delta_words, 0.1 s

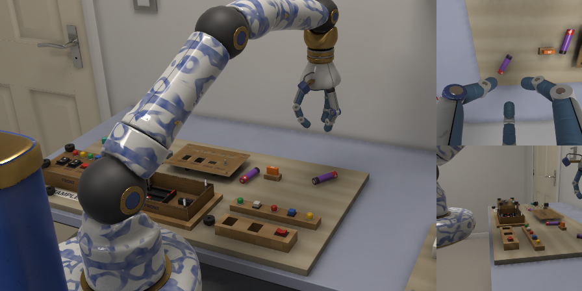R 197 591 1306, -1 100 -1, -48 0 88, 42, tips 0 -29 147, 25 14 146, -25 14 146. Base. Camera 766, -3 44 90, 100 7 0

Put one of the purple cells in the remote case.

R right 11 down 10 near 1 cw 1 tipright 1 open 1t500500500i500500500m500500500 B500500500
